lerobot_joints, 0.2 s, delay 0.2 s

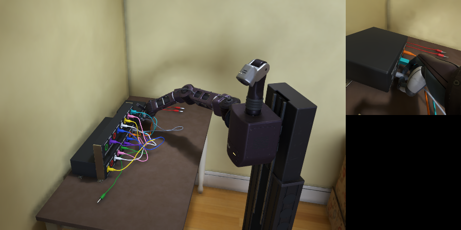R joints 75 72 -118 47 60 -44 138, 393 -725 35, 42 -25 -87, -51 -86 0, 1, tips 14 29 91, 15 47 92, 5 38 53, -8 36 47, -19 35 43. Torso joints 631. Base. Camera 631 1054 1054, -20 -85 -48, -97 23 1
{"j1.pos": 74.6, "j2.pos": 71.8, "j3.pos": -117.8, "j4.pos": 46.7, "j5.pos": 60.0, "j6.pos": -43.7, "j7.pos": 137.8, "grip.pos": 1, "thumb_x.pos": 13.9, "thumb_y.pos": 29.0, "thumb_z.pos": 91.1, "index_x.pos": 15.3, "index_y.pos": 47.4, "index_z.pos": 92.4, "middle_x.pos": 5.5, "middle_y.pos": 37.8, "middle_z.pos": 52.7, "ring_x.pos": -8.5, "ring_y.pos": 36.0, "ring_z.pos": 47.2, "little_x.pos": -18.6, "little_y.pos": 35.3, "little_z.pos": 43.2, "t1.pos": 631.2, "forward.pos": 0.0, "left.pos": 0.0, "turn_left.pos": 0.0}

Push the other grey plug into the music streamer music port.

{"j1.pos": 72.2, "j2.pos": 66.7, "j3.pos": -116.3, "j4.pos": 37.6, "j5.pos": 66.1, "j6.pos": -44.6, "j7.pos": 133.8, "grip.pos": 0, "thumb_x.pos": 19.4, "thumb_y.pos": 55.3, "thumb_z.pos": 71.9, "index_x.pos": 22.0, "index_y.pos": 22.9, "index_z.pos": 69.4, "middle_x.pos": 5.4, "middle_y.pos": 37.8, "middle_z.pos": 52.5, "ring_x.pos": -8.5, "ring_y.pos": 36.1, "ring_z.pos": 46.8, "little_x.pos": -17.9, "little_y.pos": 34.9, "little_z.pos": 42.6, "t1.pos": 631.2, "forward.pos": -0.1, "left.pos": 0.0, "turn_left.pos": 0.0}
